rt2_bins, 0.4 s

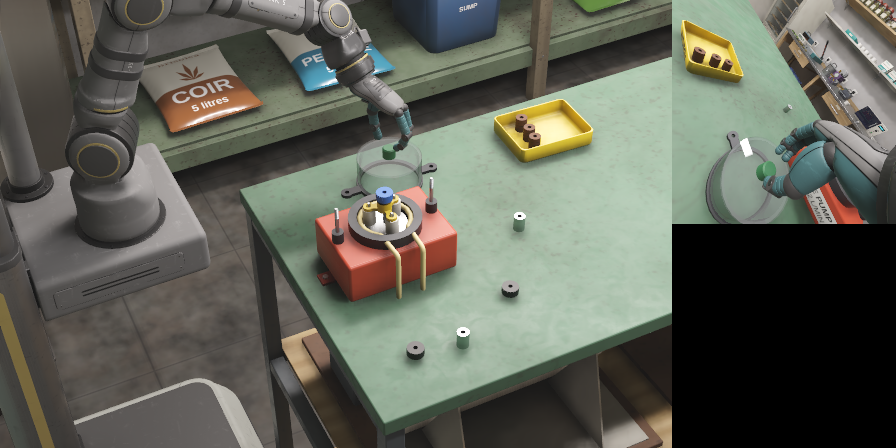R 494 -118 91, 0 0 -100, 46 -89 0, 30, tips 13 18 105, 20 60 105, 5 61 105. Base. Camera -146 -1448 1173, 29 70 -65, 91 -41 -5

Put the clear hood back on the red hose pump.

0 128 128 115 128 128 128 161 128 128 128 128 128 128 128 128 128 128 128 128
